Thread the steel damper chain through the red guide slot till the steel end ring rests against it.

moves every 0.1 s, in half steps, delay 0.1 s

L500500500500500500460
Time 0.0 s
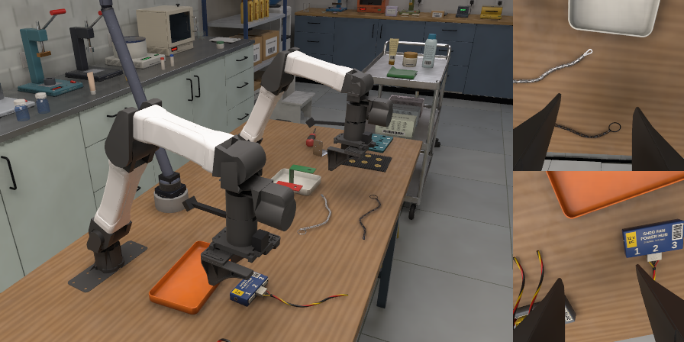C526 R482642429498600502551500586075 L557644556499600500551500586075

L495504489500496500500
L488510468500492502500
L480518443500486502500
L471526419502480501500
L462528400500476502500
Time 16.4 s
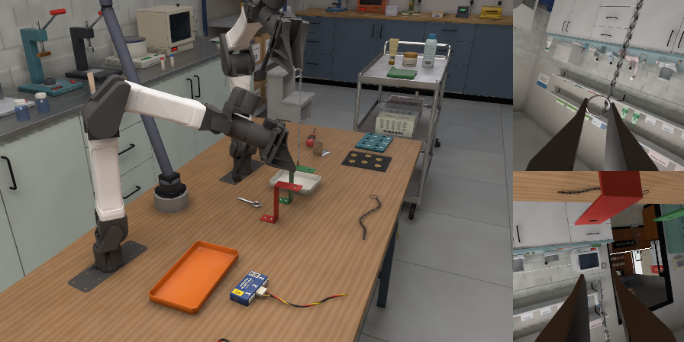C526 R524623513591541506493500600028 L523562513538533414587518545023

R514502499
hold
hold
hold
R501502498500502500479
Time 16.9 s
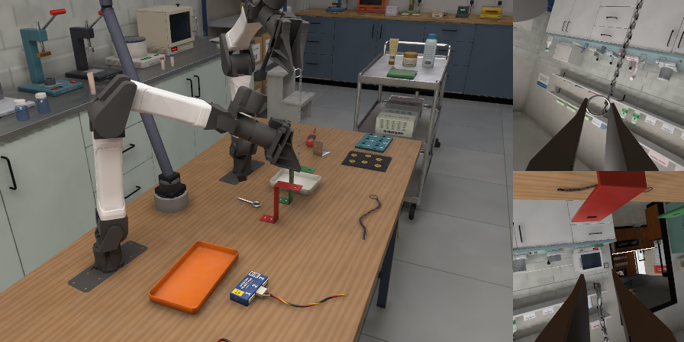C526 R527623514591541505495500600028 L523562513538533414587518545023

hold
R503502497
hold
hold
hold
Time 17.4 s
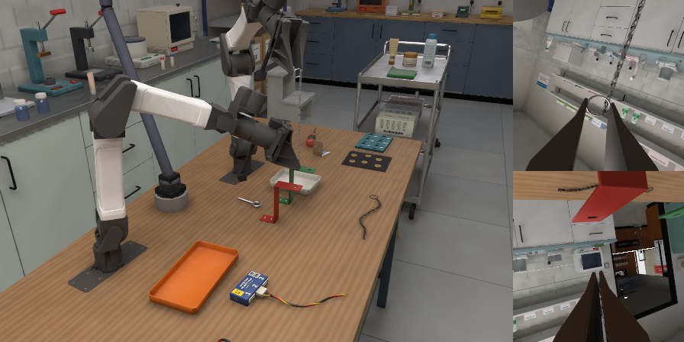C526 R527623514591541505495500600004 L523562513538533414587518545023

hold
R501502498
hold
hold
R502500500500486500500 L498496500
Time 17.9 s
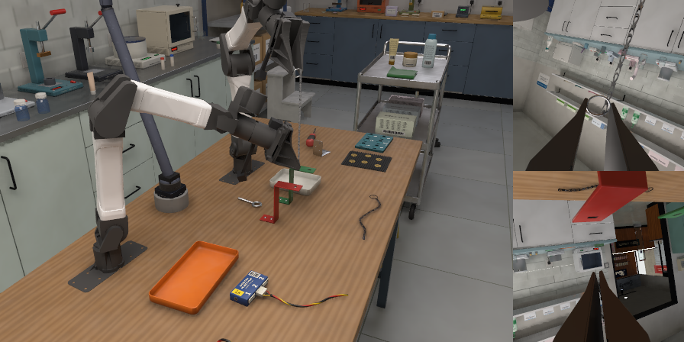C526 R527623514591541505495500600004 L523562513538533414587518545023

R500498502500472500500
R499496502500460500500 L496496501
R497494503500458500500
R497494505500456500500
R497494505500456498500 L499494502
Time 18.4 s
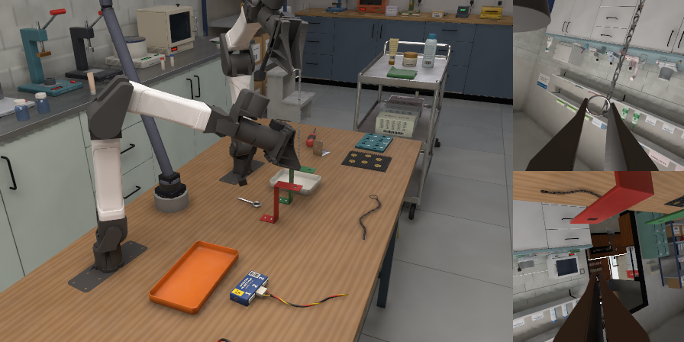C526 R527623514587542525473500596004 L522562513538533414587517545023

R497494503501456498500 L497494503
R497494503501456498500
R497494503502456500500 L499496502
R499496502500456500500 L499496502
R499498502500456500500 L497496503
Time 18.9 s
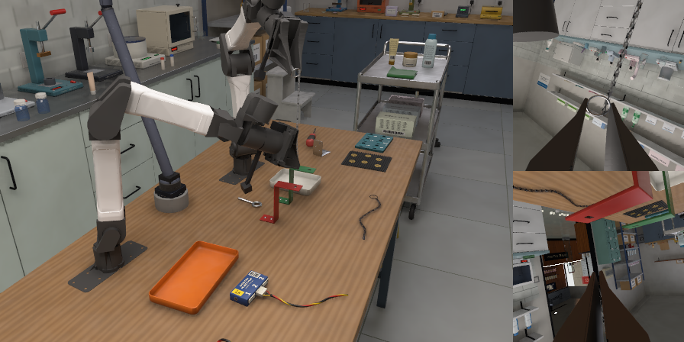C526 R526623515575541552443499582004 L522562514538533414587517545023

R499500502500456500500
R497502503500456500500
R497500503500456500500 L499496502
R497500503500456500500 L497496503
R499500502500458500500
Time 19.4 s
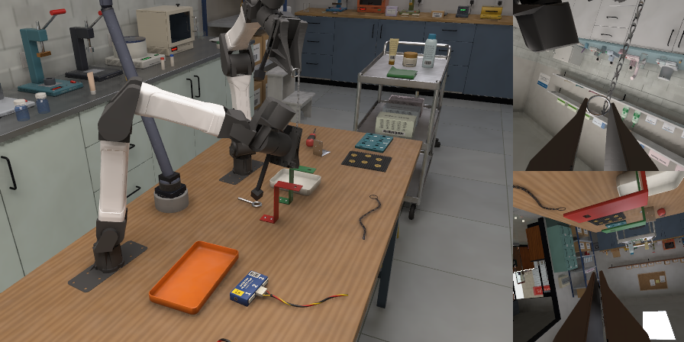C526 R525623516554541573420500560004 L522561514538533414587517545023

R499500502500470500500
hold
L499498502
hold
R503500497500500500540
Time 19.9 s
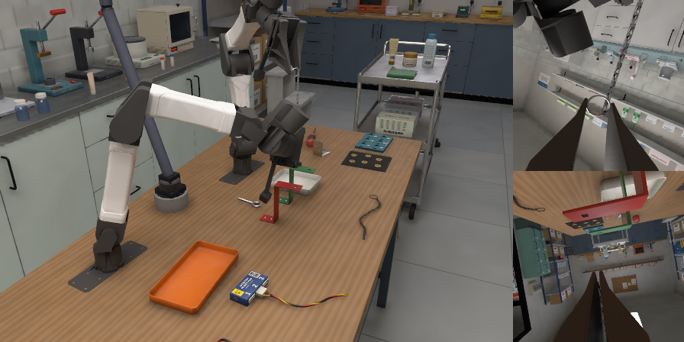C526 R525623516542541581411500546004 L521561514538533414587517545023

R503500497500500500540
R502500500500500500540 L500498500
R502500500500500500521
hold
hold
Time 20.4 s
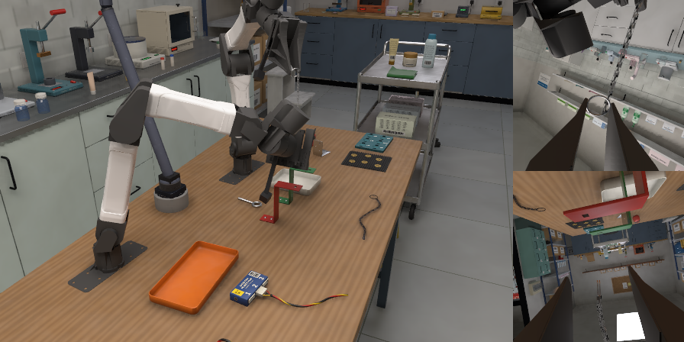C526 R525623516542541581411500546060 L521562514538533414587517545023

hold
R500502492495500503500
R496504484487500507500 L499498502
R489506472478500511500 L499504502
R483508461469500516500 L500510500
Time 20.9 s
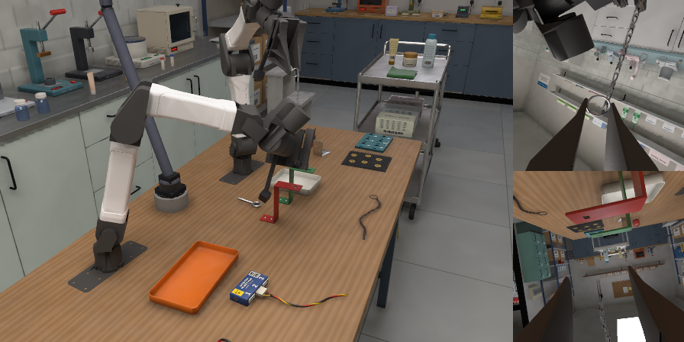C526 R524623515541545579411500546060 L521562514538533414587517545023

R479512454463500519500 L500520500
R478516450462500521500 L500528500
R479516456467500518500 L500536500
R484514467475500514500 L500538500
R491510479483500508500 L500532500
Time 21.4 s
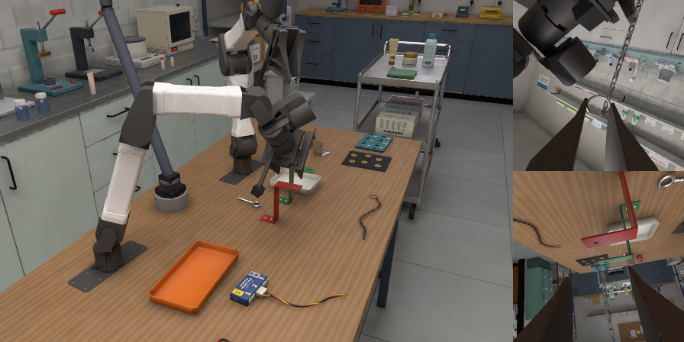C526 R519626506533568565411500545060 L521568514538533414587517546023

L498522499
R501502494 L500510500
L500504500
hold
hold
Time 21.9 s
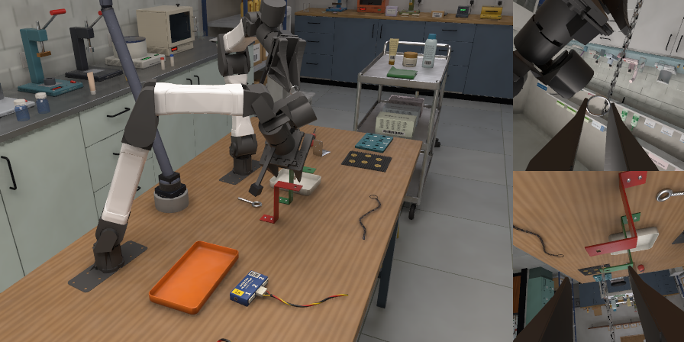C526 R519626504531572562411500545060 L521572514538533414587517545023

hold
hold
L500500500
L501506498
L499510496
L499512496
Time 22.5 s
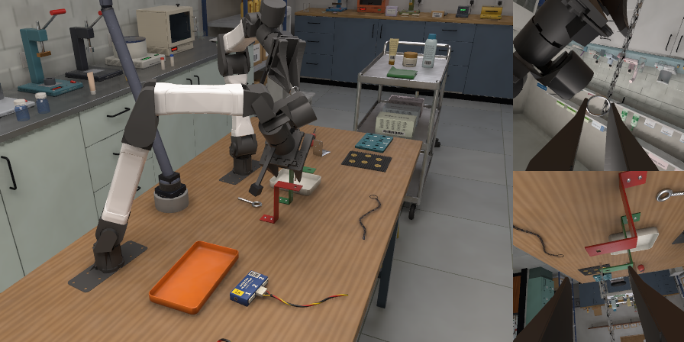C526 R519626504531572562411500545060 L521573514539533414587517546023

L500512500
L500510500
L500510500
L498512500
L500518502
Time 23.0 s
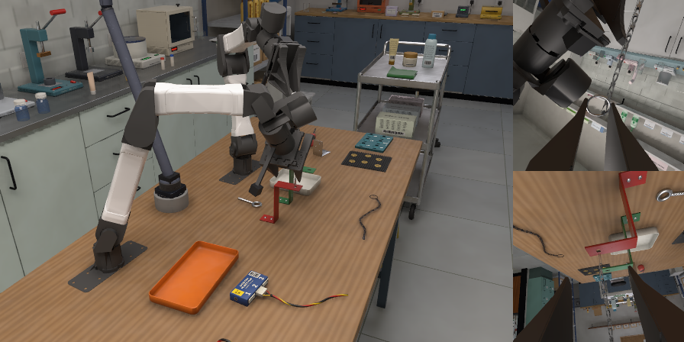C526 R519626504531572562411500545060 L521576514538533414587517545023

L500526500
L500532498
L500536500
L498526500
hold
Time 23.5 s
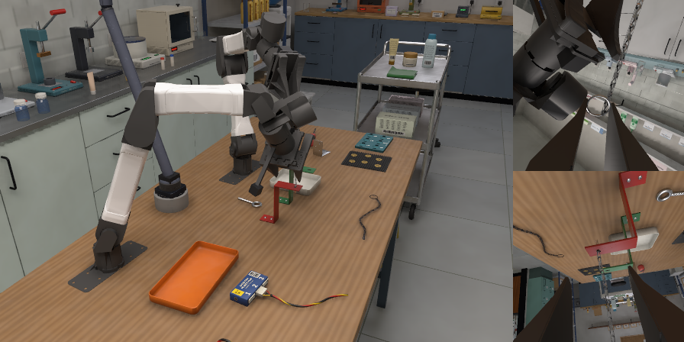C526 R519626504531572562411500545060 L521582514538533414587517545023

hold
hold
hold
R491502488 L500508500507502503500
R479500472 L500524500518504506500
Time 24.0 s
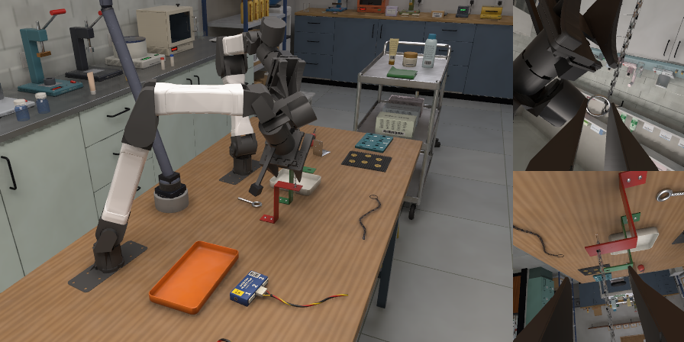C526 R519626504531572562411500545060 L521584514538533414587517546023

R458500454 L498546500531506509500
R445496441 L500560502538506512500
R435494435 L501572504540506513500
R435496435 L501578506542506513500
R445498447 L501580504542506513500
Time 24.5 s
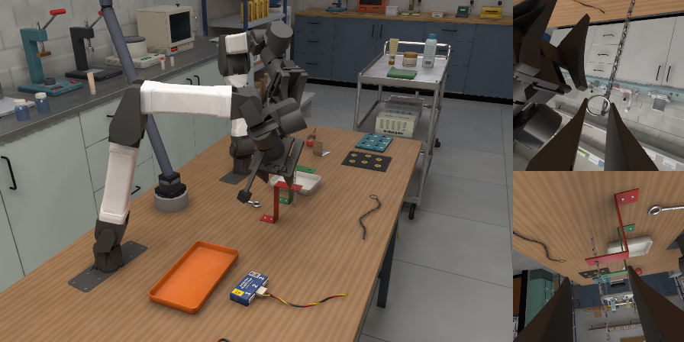C526 R511626495531573561411500546060 L521595514532553422588514546023

R458500461 L500580502542506513500
R475500479 L500580502542506513500
L503580503542506513500
L503580505542506515500
L503578503542506515500
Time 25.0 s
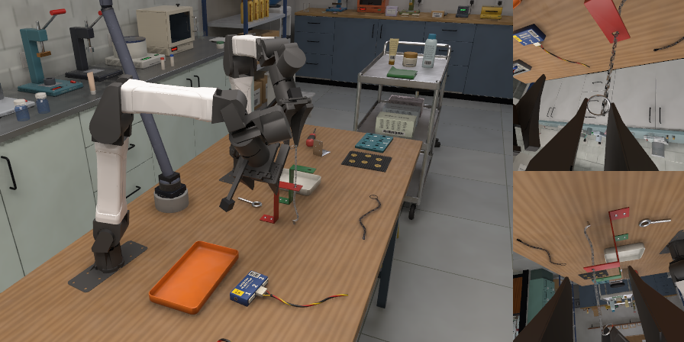C526 R503626487531573561411500546060 L521612515523578442589507545023

L503576503542506513500
L503570503540506513500
R496498499 L505560503538504512500
L504548501535504510500
L504536501533504509500
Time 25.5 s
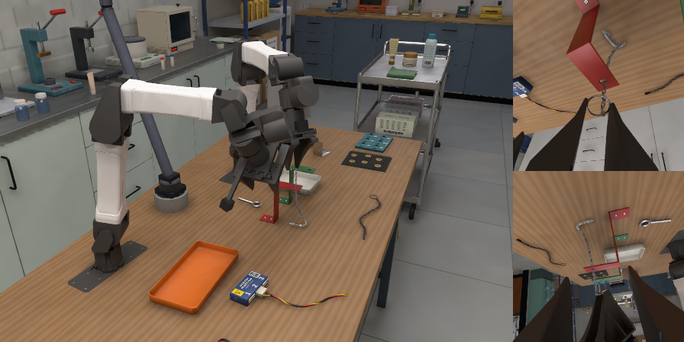C526 R503626487531573561411500546060 L521628516512594467590503543023

L502526500529504508500
L500516500
L500508500509502502500
hold
hold
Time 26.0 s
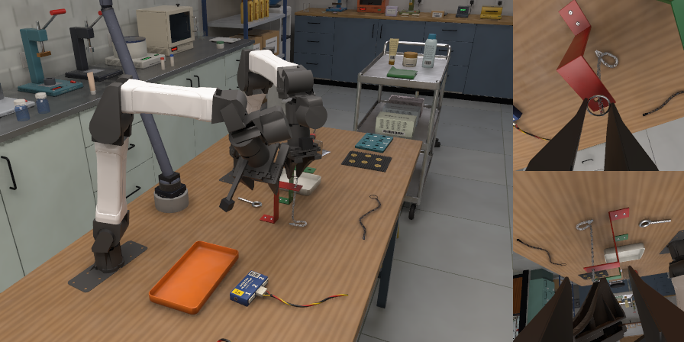C526 R503626487531573561411500546060 L522633516507598483591501541023

hold
hold
hold
L499512494
L500520492
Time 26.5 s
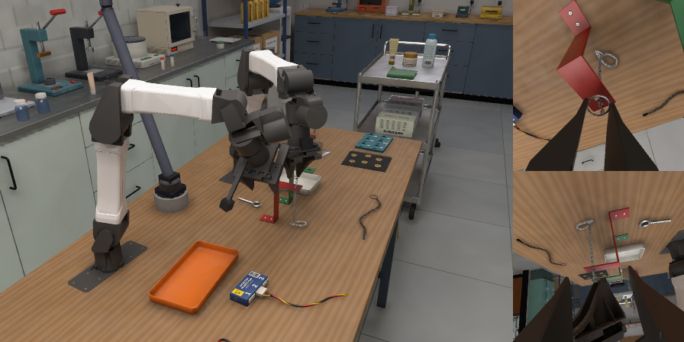C526 R503626487531573561411500546060 L522633516507598483591501541023

L500526490
L500526492
L499522494
L500518498
hold
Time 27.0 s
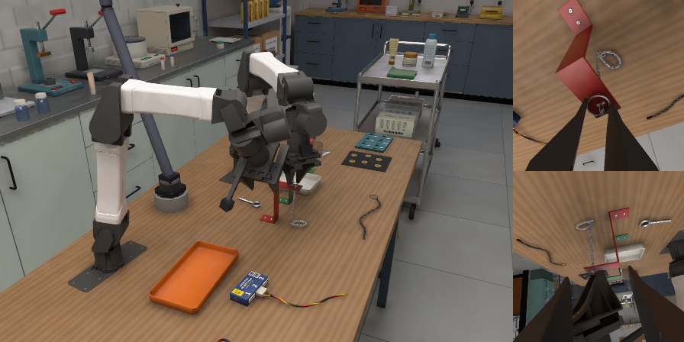C526 R503626487531573561411500546060 L522637514507598483591501541023

hold
hold
L500506500502500500522
hold
hold
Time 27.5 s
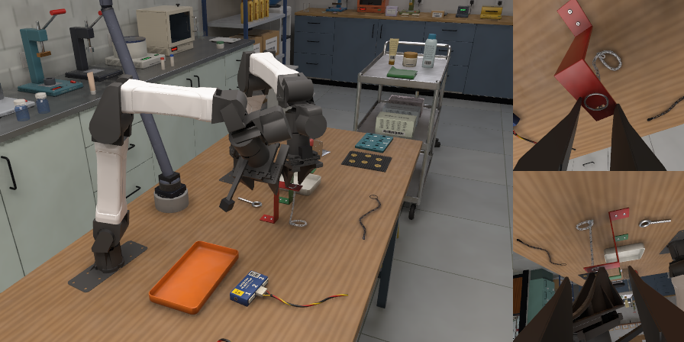C526 R503626487531573561411500546060 L522638514507598483591501541044

hold
L500504500
L500502500
L500498500
L497486507
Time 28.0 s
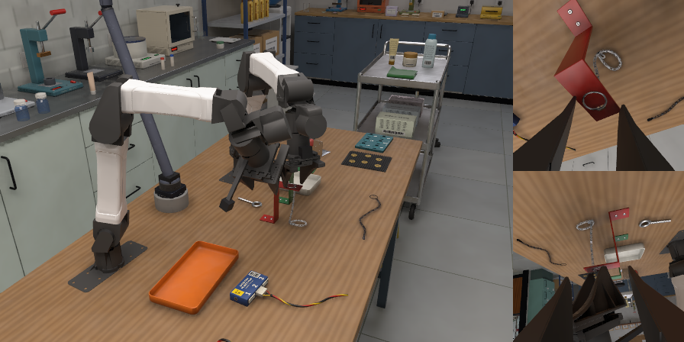C526 R503626487531573561411500546060 L522638514507598483591501541045

L493470516
L483450535
L475434553
L470428567
L470438573
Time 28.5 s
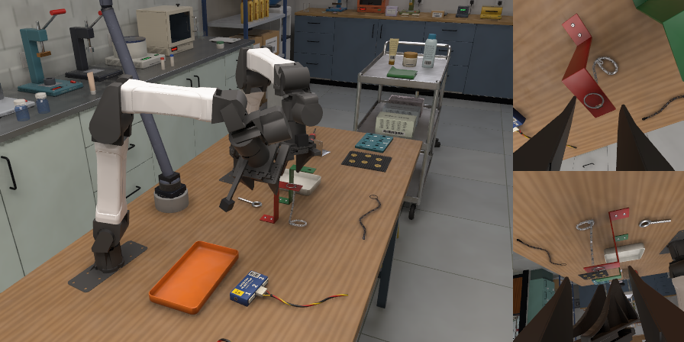C526 R503626487531573561411500546060 L519630521506599484591501541045

L473458568
L479474552
L487488532
hold
hold
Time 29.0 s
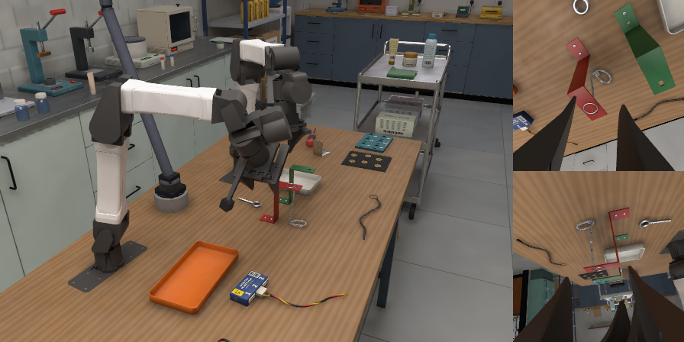C526 R503626487531573561411500546060 L514622531507598484591501541045

hold
hold
hold
hold
hold
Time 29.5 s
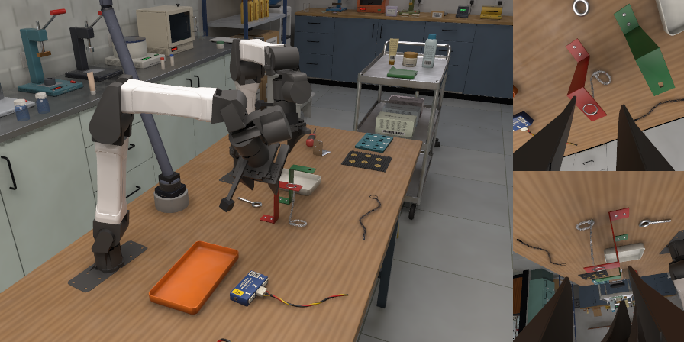C526 R503626487531573561411500546060 L514623531507598484591501541045

hold
hold
hold
hold
hold
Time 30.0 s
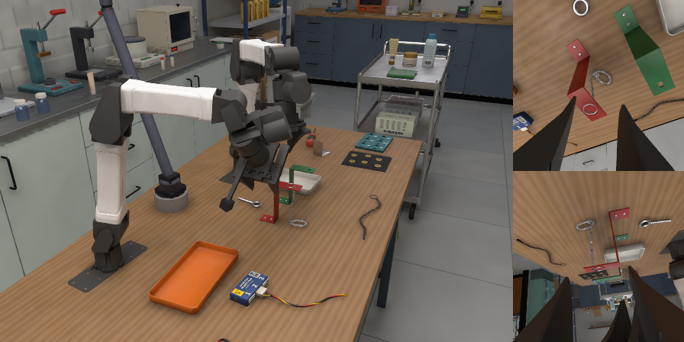C526 R503626487531573561411500546060 L514623531507598484591501541045

done
